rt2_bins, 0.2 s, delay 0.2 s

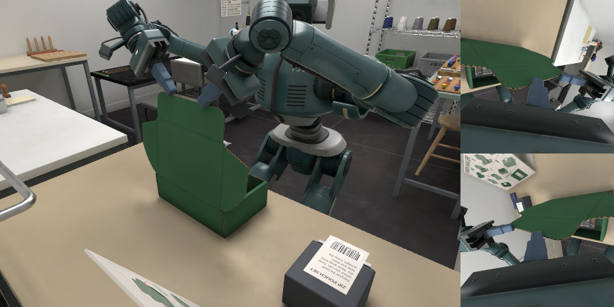R 511 -52 316, 2 72 -70, -1 -70 -72, 0. L 518 67 315, -1 -72 -69, -1 -69 72, 0. Base. Camera 930 487 501, -67 -58 -47, -65 76 -1

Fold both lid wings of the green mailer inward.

0 116 128 108 128 128 128 255 116 129 108 128 128 128 254 128 128 128
